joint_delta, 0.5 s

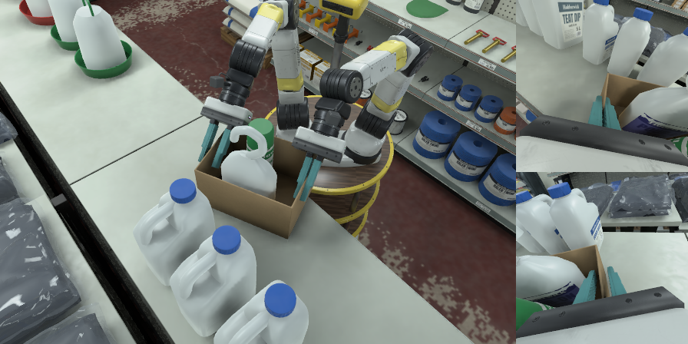R joints -2 -9 -12 94 -23 42 15, 593 -368 1380, 74 -28 -61, -35 -94 0, 26. L joints -26 17 15 73 -33 48 27, 676 -148 1381, 74 -28 -61, -35 -94 0, 4. Camera 1190 -211 2075, -64 -4 -77, -8 100 1

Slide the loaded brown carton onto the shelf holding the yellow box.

R500500500500500500500474 L499500500501499499501496
